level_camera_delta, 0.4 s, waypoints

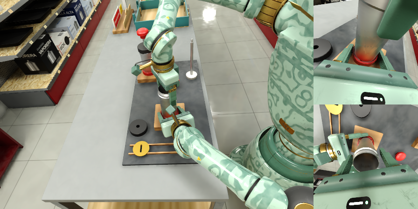R -23 477 482, 0 100 0, -43 0 90, 80. L -21 576 482, -27 37 89, 96 -1 29, 71. Base. Camera 1383, -9 73 67, 99 12 0

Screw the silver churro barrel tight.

R500501501500500500473 L500500500500500500488 B500500500
